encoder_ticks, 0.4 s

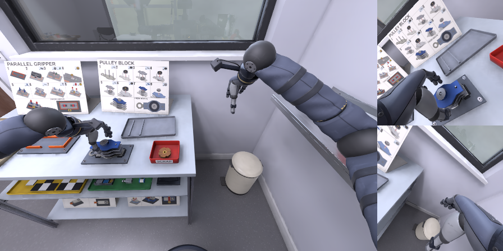R joints 86 28 -63 92 -125 96 -126, 619 -112 203, 0 0 -100, 100 0 0, 96, tips 15 -12 123, 21 106 124, 4 106 125, -13 107 122, -28 104 102. L joints 84 90 -84 126 63 -65 50, 456 388 82, 0 0 -100, -99 -13 0, 68, tips 14 -5 124, 23 -86 125, 6 -90 124, -10 -41 61, -21 -40 56. Torso joints 634. Base. Camera 134 10 493, 74 8 -66, 11 -99 0
3031,2372,1334,3100,628,3135,610,96,15,-12,123,21,106,124,4,106,125,-13,107,122,-28,104,102,3008,3075,1096,3485,2767,1309,2615,68,14,-5,124,23,-86,125,6,-90,124,-10,-41,61,-21,-40,56,634,0,0,2048

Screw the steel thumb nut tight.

3031,2372,1334,3101,628,3136,611,96,15,-12,123,21,106,124,4,106,125,-13,107,122,-28,104,102,3048,3079,1154,3469,2849,1250,2552,61,15,-8,125,23,-85,125,7,-85,125,-10,-39,65,-21,-40,59,634,0,0,2048
